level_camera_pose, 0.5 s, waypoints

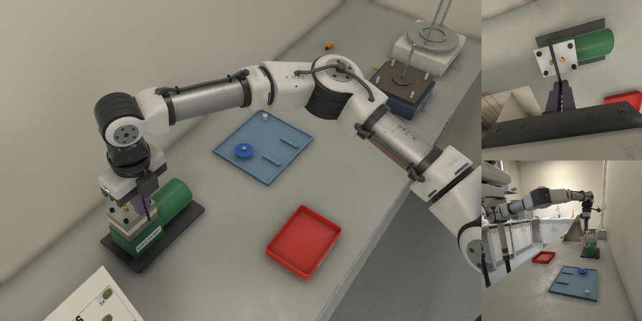R -169 696 494, 1 100 0, 63 -1 78, 4. Base. Camera 866, 2 75 66, 100 -3 0
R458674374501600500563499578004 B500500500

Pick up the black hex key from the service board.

R458670373501600500563499578000
